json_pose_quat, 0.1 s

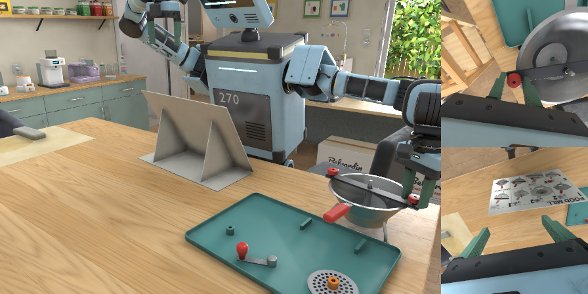R 332 -152 442, 0 0 -100, 0 100 0, 110. L 355 660 123, 0 0 -100, -56 -83 0, 35. Base. Camera 1164 715 498, -75 -57 -35, -60 80 0
{"right": {"position": [0.332, -0.152, 0.442], "rotation": [0.001, 0.000, 1.000, -0.001], "gripper": 0.110}, "left": {"position": [0.355, 0.660, 0.123], "rotation": [0.001, 0.956, -0.294, -0.001], "gripper": 0.035}, "base": [0.000, 0.000, 0.000]}

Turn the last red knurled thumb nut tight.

{"right": {"position": [0.333, -0.152, 0.442]}, "left": {"rotation": [-0.002, 0.996, -0.093, -0.004], "gripper": 0.019}}
